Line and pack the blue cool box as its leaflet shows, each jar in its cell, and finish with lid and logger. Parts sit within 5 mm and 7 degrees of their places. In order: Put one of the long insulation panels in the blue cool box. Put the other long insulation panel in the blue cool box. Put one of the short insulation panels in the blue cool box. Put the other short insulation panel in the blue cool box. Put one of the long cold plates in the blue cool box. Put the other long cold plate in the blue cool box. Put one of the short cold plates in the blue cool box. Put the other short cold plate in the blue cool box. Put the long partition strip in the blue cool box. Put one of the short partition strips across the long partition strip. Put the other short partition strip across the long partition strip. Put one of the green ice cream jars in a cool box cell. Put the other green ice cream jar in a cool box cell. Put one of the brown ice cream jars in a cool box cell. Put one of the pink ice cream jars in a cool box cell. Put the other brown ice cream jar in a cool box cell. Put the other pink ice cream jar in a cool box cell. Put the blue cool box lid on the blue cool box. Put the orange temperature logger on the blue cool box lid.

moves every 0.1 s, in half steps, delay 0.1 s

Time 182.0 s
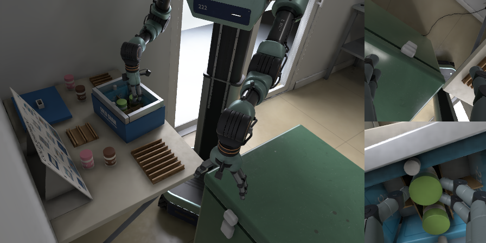C541 R457712529500600499546499411038t500472645i512528646m488525646e480650605 L540680387500600500410500543126t500575645i512426647m488426647e574624459

hold
hold
R502496501500500500500
R503484503
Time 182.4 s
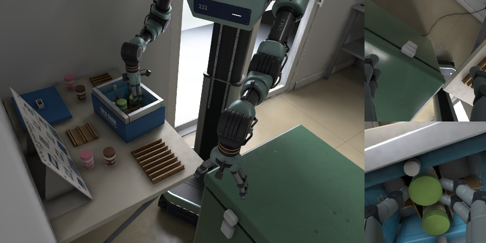C541 R457712529500600499546499411038t500472645i512528646m488525646e480650605 L540681387500600500410500543126t500575645i512426647m488426647e574624459

R502486501498500501500
R502490501
hold
hold
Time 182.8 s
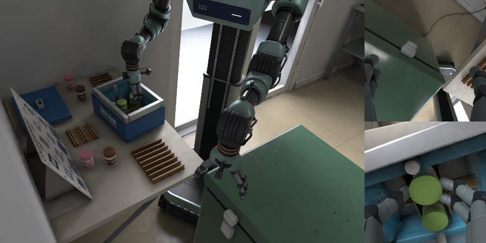C541 R457710529500600498546499411038t500472645i512528646m488526646e480650606 L540681387500600500410500543126t500575645i512426647m488426647e574624459

R501498502
R496500501
R494502502502502499500
R494502502
